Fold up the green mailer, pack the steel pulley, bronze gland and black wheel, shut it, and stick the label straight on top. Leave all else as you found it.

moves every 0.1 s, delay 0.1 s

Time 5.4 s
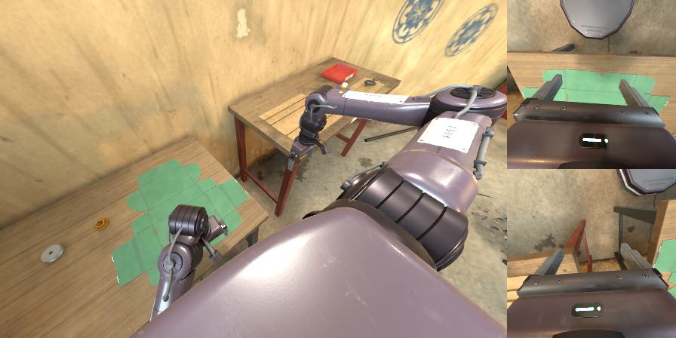C553 R549645368500600500421500438110e597550318 L463649283500600500421500439110e452627199 E462553

L496494510505502504500
L496493515507503505500
L495491519510504505500
L494488522511505506500
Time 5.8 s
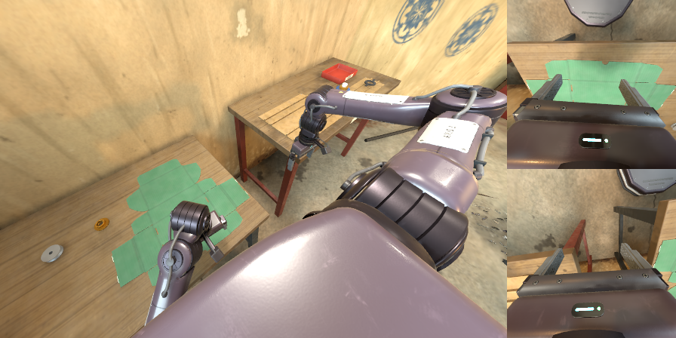C553 R549645367500600500421500438110e597550318 L462646289494599509418500442110e448627202 E462553

L495485526512506508500
L496482529514507508500
L496480530515508508500
L498478531516510509500
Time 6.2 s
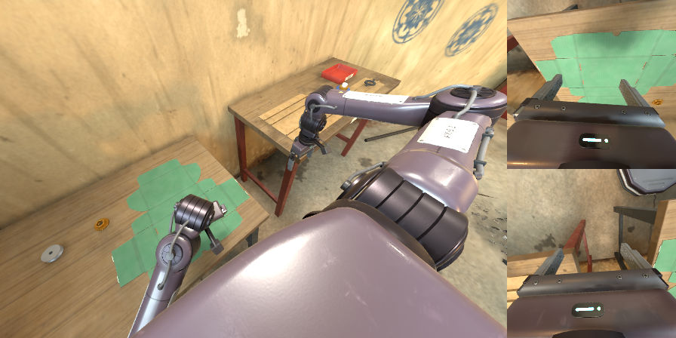C553 R549645367500600500421500438110e597550318 L460639302484594530413501451110e439625208 E462553

L500476531517511509500
L502474531517512509500
L504474530517514510500
L506475527516515510500
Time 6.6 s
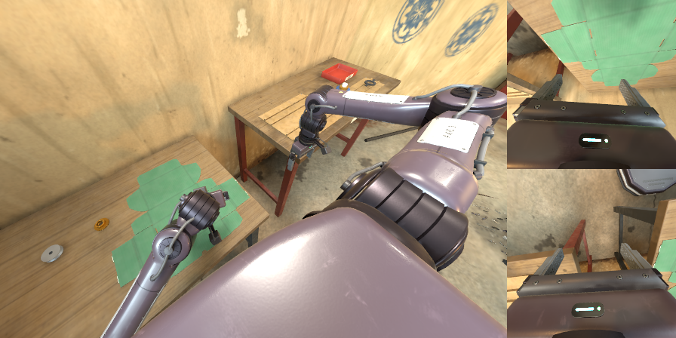C553 R549645367500600500421500438110e597550318 L460629316479581555406498466110e426620216 E462553

L507476524514516509500
L508478521513517509500e473476518
L508480518512518510500e469470519
L506484514509519510500e469467517
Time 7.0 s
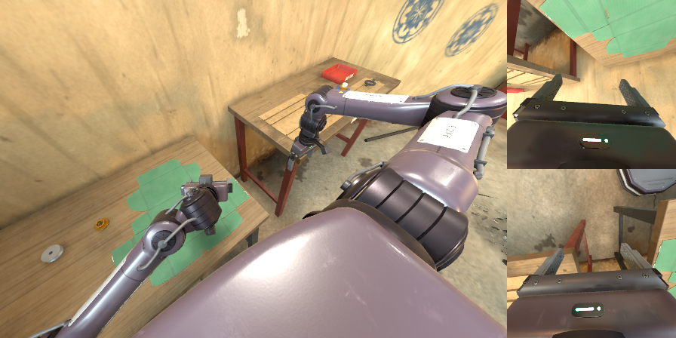C553 R549645367500600500421500438110e597550318 L463619327484564575401488489110e412610224 E462553

L505488511507519510500e471465514
L502491507505519511500e472462511
L498495503502519512500e474459509
L493498499499519512500e476456507
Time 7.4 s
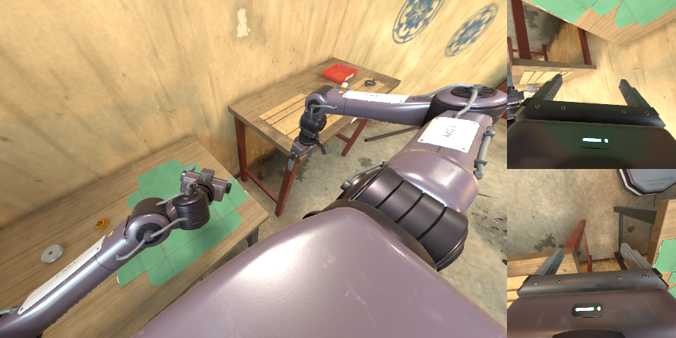C553 R549645367500600500421500438110e597550318 L465614332497555584406471516110e399594230 E462553

L487500496496517512500e478455505
L481502493494515512500e480455501
L474503489492513512500e484454498
L468502486490511512500e486454495
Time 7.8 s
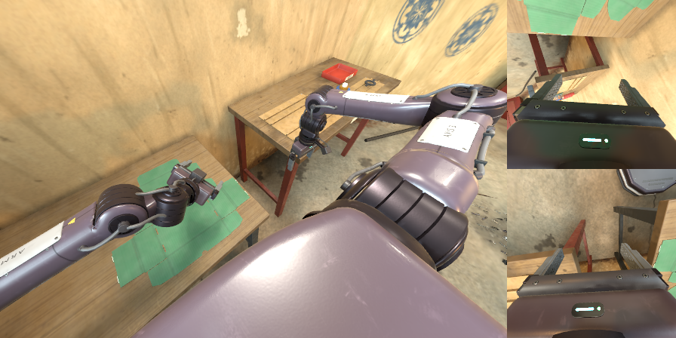C553 R550645367500600500421500438110e598550318 L458615330507561579420456541110e389574231 E462553

L464500484489508511500e489455493
L460499481488505510500e491455491
L456497478487502509500e494458488
L455492476487500508500e496460485
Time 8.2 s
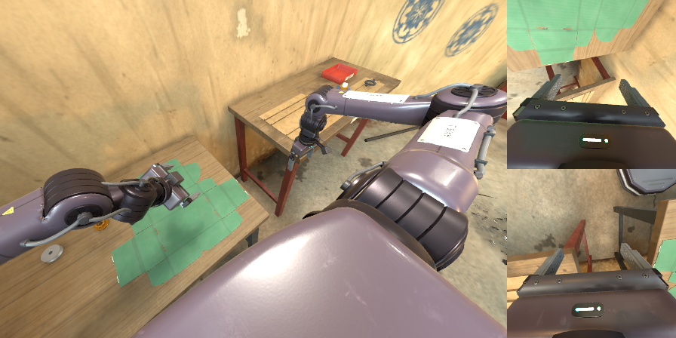C553 R550645367500600500421500438110e598550318 L441615323504574567433453557110e383554227 E462553

L455490474487498507500e498463484
L456488472487496506500e500467484
L459485471488494505500e502469484
L462483471489493504500e503472484
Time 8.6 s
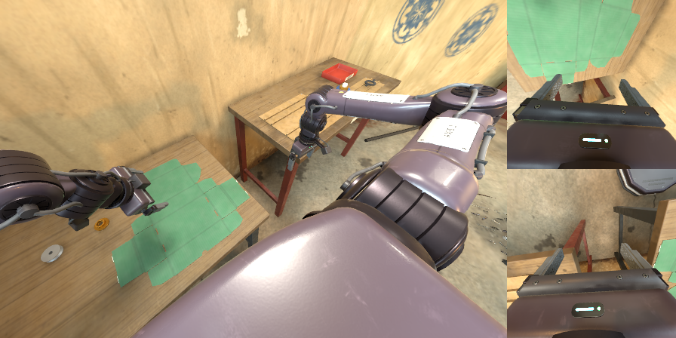C553 R550645367500600500421500438110e598550318 L422611311494586551435458563110e382537219 E462553

L466483471489493502500e503475483
L470483471490492501500e504478484
L474482472492492501500e504481484
L477483473493492500500e504483484
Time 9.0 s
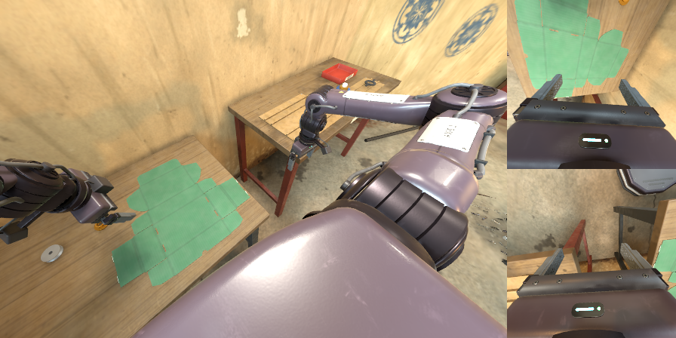C553 R550645368500600500421500438110e598550318 L407603299487592536428466561110e383526210 E462553

L481484475494492500500e504486487
L485485477495493500500e505488489
L488487480495494499500e504490490
L490489482496495499500e504492492
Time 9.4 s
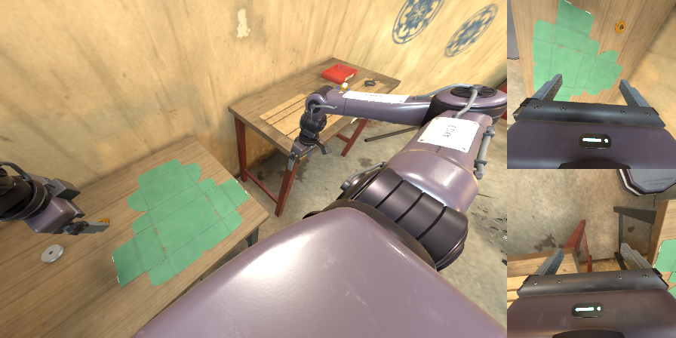C553 R550645368500600500421500438110e598550318 L400596289484595526422472555110e385520203 E462553

L493491485497495499500e503494494
L495494488498496499500e502496496
L496495492499498499500e502497498
L498497495499499500500
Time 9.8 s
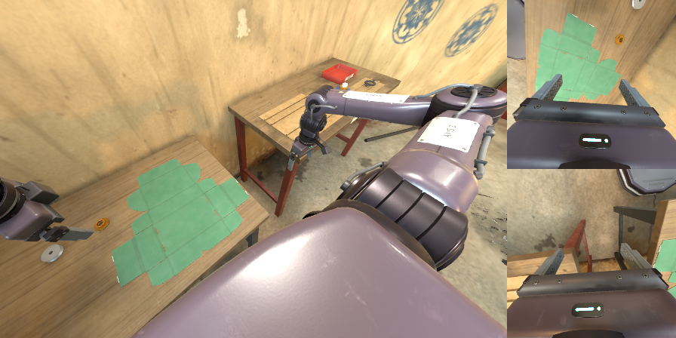C553 R550645368500600500421500438110e598550318 L397593283484596521418475551110e386517199 E462553

hold
hold
hold
hold
L500499497
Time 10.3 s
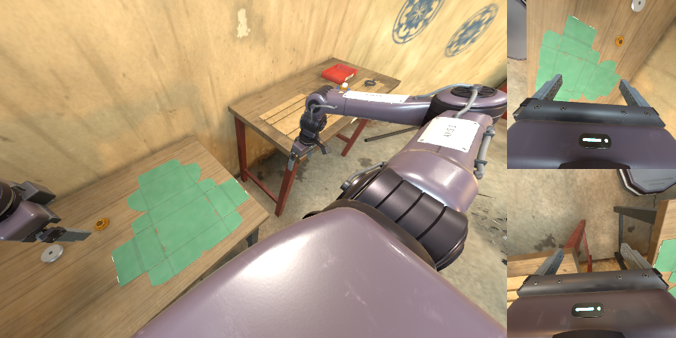C553 R550645368500600500421500438110e598550318 L396592283484597520417476551110e386516198 E462553

L499499496
hold
hold
hold
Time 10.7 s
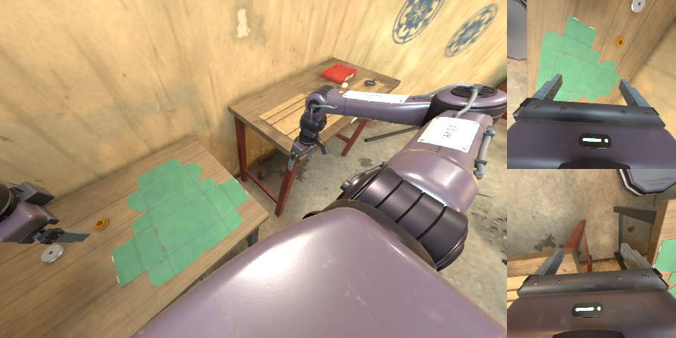C553 R550645368500600500421500438110e598550318 L396592282484597520417476551110e386516198 E462553

hold
R500499497
R498499497500500501500
R495499496500499502500
R492499495500499502500
R490499495499498503500
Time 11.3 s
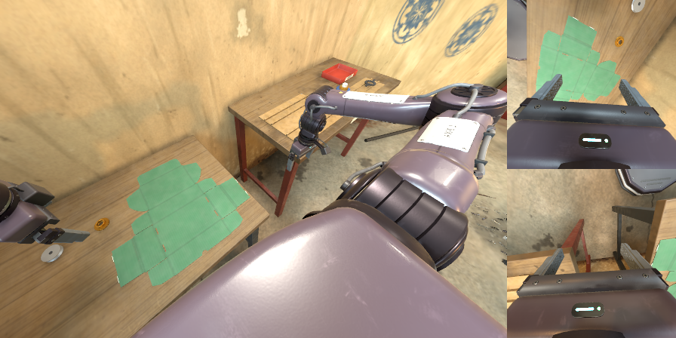C553 R548645367498600499422498438110e598550318 L396592282484597520417476551110e386516198 E462553

R487499495499498504500
R484499493499498504500
R482499492499497505500e499510501
R479498492499496506500e498507502
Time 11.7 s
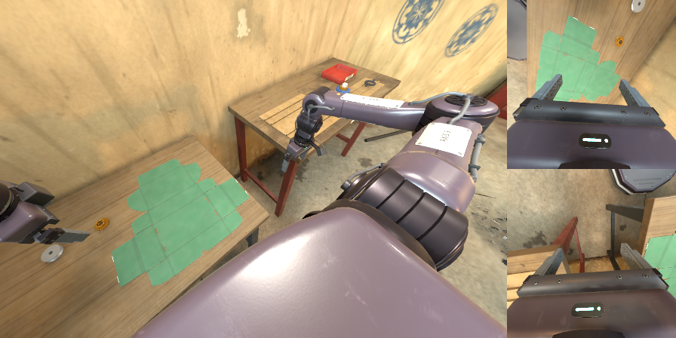C553 R541646365493600497424493435110e598554318 L396592282484597520417476551110e386516198 E462553

R475496493499496506500e496511504
R473497491499495506500
R470495491499494506500
R467494491499494507500e492515506
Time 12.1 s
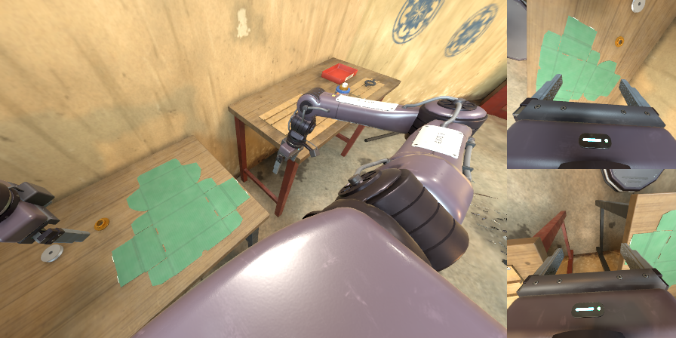C553 R531644362484599495430485430110e596557319 L396592282484597520417476551110e386516198 E462553

R465492490500493507500e491509508
R463490489500491507500e489510509
R462488488500490507500e487511510
R462486488501490507500e486507511
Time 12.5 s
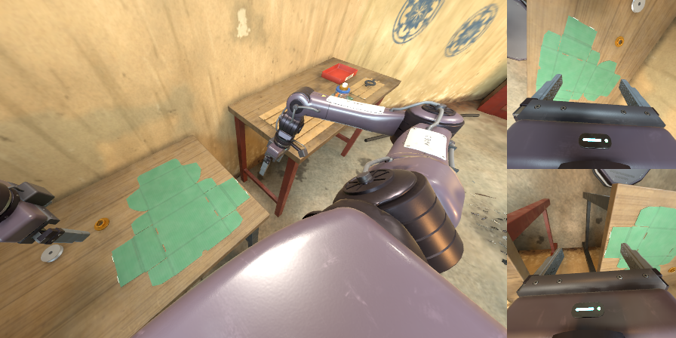C553 R514641358474596491441477422110e593562322 L396592282484597520417475551110e386517198 E462553

R461484488501489507500e484505513
R461482487501488506500e482504514
R462480486502488505500e480501515
R465479485503488505500e481497514
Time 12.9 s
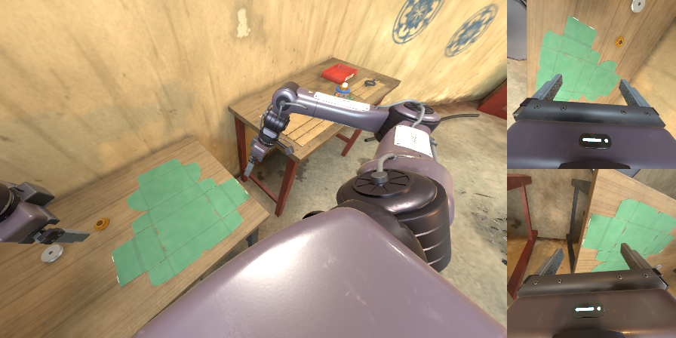C553 R497634353467594488458474413110e587564327 L396592282484597520417476551110e387516198 E462553

R467478485504487504500e480496514
R469477485505486503500e479493514
R472477486505486503500e479487514
R476477487505487502500e481484512
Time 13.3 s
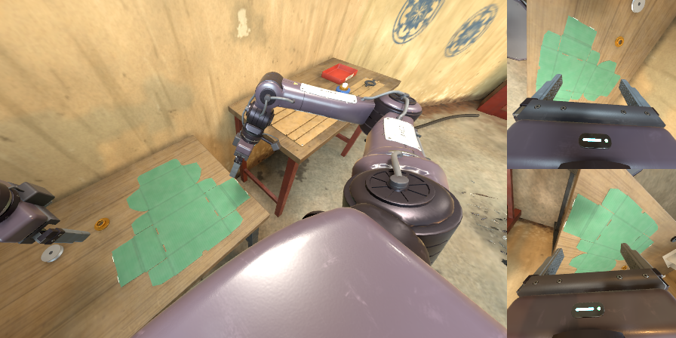C553 R483625347465593487478478405110e579562333 L396592282484597520417476551110e387516198 E462553

R479477488506488501500e481483511
R482478488507488500500e480483511
R486479489508488499500e481480509 Le500500502
R489480492508489498500e483477507
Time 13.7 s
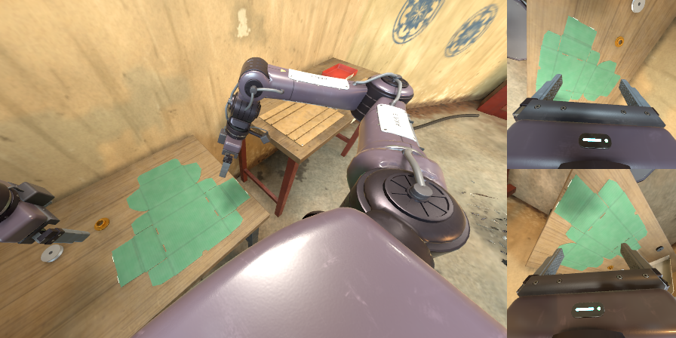C553 R474615342466593489497487401110e571554337 L396592282484597520417476551110e387516198 E462553

R492481494508490497500e482474505
R495482495508491497500e486475503
R498483497509491497500e489476501
R500484499509492496500e489476500
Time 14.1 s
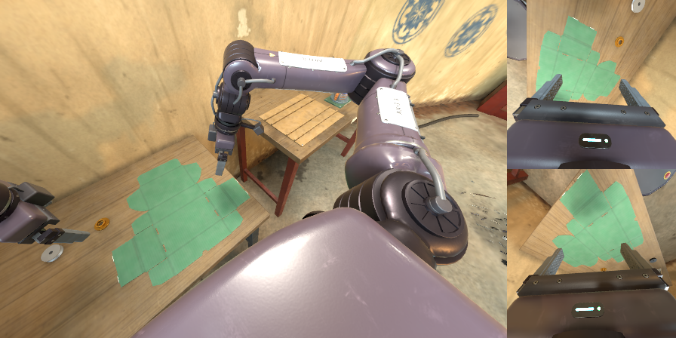C553 R471607340471596496512500401110e565543339 L396592282484597520417476551110e387516198 E462553

R501485500508494496500e490475498
R502485501508495496500e492476497
R504486502507495496500e493477496 L501499499
R505487503507496497500e495477494
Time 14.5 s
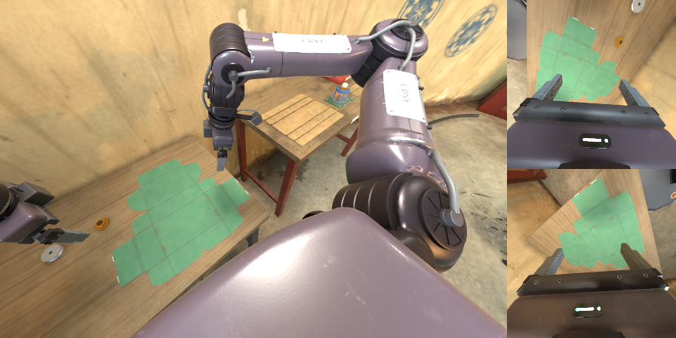C553 R471600340477597506522511403110e561532338 L396592282484597520417476551110e387516198 E462553

R505488504507497497500e495482495
R506489504506498497500e495484495
R506490503505498497500e496484494
R505491503504499497500e497487495
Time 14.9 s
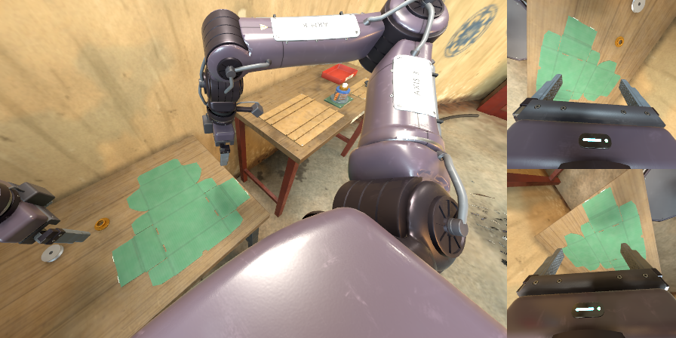C553 R474596342481597515527519406110e560524336 L397592282484597520417476551110e387516198 E462553

R505493503504499498500e497490496
R504494502503499499500e498491496
R503496501502500499500
R502497500502500499500
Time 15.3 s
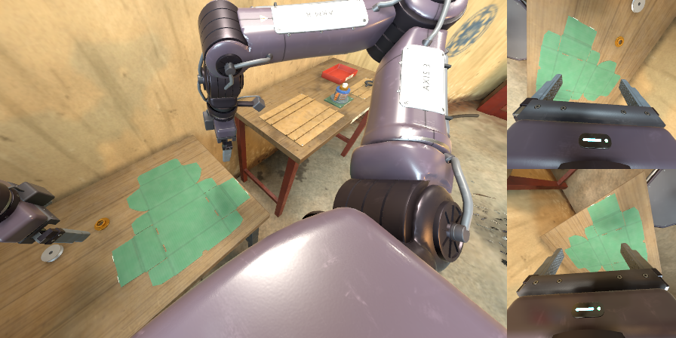C553 R475593344483597519529523407110e560518333 L397592282484597520417476551110e387516198 E462553

hold
R501499499
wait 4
R501499499
R501499498
hold
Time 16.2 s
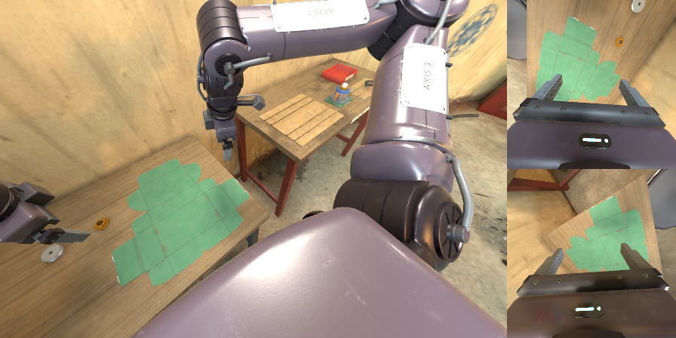C553 R476592344484597521529524407110e560518333 L397592282484597520417476551110e387516198 E462553

R501499499
hold
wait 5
R498502498499499500480 L504502499500500500460
R484518493497496500500e482498504 L520517499498503499460e504493511
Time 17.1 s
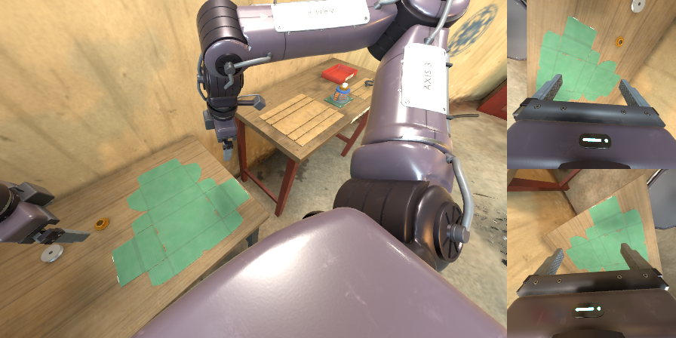C553 R476592344484597520529524407110e560518333 L397592282484597520417476551110e387516198 E462553

R468535487495494501500e467502508 L537533498497507499460e504493523
R462543485494492501500 L544540498496509499500e502500532
R460544485493491501500 L546541499496509498500e501508537
R460543485494492502500 L546540498496508498460e501514541
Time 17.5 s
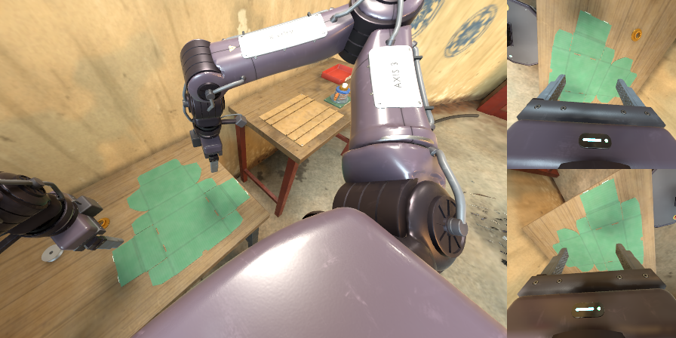C553 R462608339482598511538517409090e548519336 L412607282487598517423480560091e388515207 E462553

R461542484494492502500 L547540497496508498467
R462542483494491502500 L546539497496508498500
R462543483493491501500 L546540498497509499500
R462543484493492501500 L543540498497508499500
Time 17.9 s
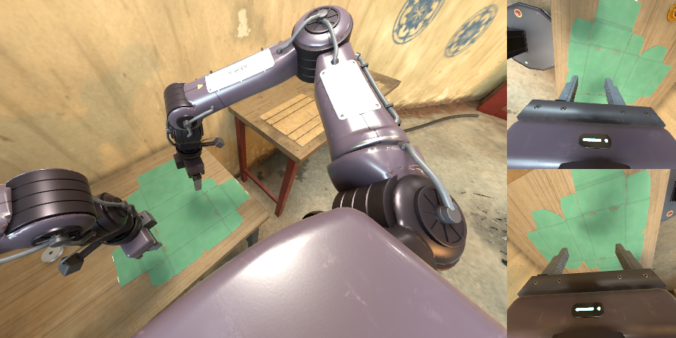C553 R445627332480598499549509413090e530528339 L432625281491599512431485570050e390521226 E462553

R462543485494492502500e456529493 L537541498497507499500e518523542
R464544486495492502500 L526542498498505499500e516525534
R468544487495493501500 L517542498499503499500e511528525
R478547490496495501500 L508542499
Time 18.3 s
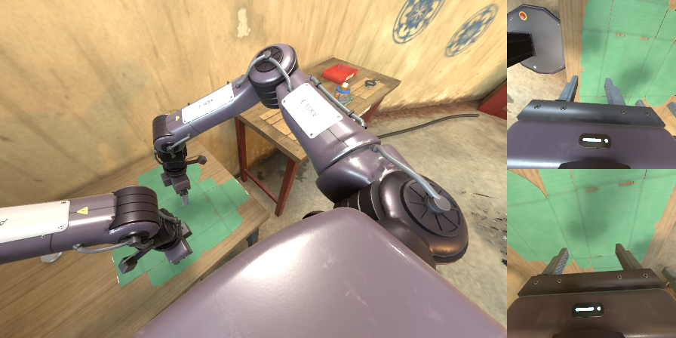C553 R428646326480597487559502419090e511541335 L447644281493599508437489577050e398531245 E462553

R488549493498497501500 L502539499
R496545497 L500524499
R499537499
R501528499
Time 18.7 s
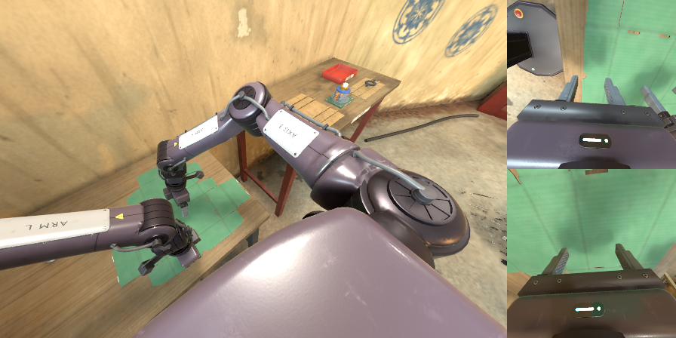C553 R423667324480597483562499422090e501556331 L448657281494599508438490578050e400542251 E462553

R502522499
R501516500 L501499499
R501513499
R501509499
